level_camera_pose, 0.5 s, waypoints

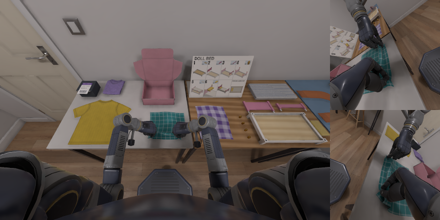R 82 683 260, 0 100 0, -98 0 22, 0, tips 14 38 124, 17 52 126, 6 44 73, -10 40 65, -21 39 59. L -87 687 266, 0 100 0, -98 0 -19, 0, tips 9 -46 120, 19 -48 124, 6 -44 69, -10 -40 61, -21 -39 55. Base. Head 0 56. Camera 1486, 0 83 56, 100 0 0
R521671315500600500402500522000t500500500i500500500m500500500r500500500l500500500 L478672317500600500402500481000t500500500i500500500m500500500r500500500l500500500 B500500500 E500500

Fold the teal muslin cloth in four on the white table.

R521672315t501500500i499504500r500500501 L478673317500600500402500481000t504509503i497491502m501501505r500499505l500501505
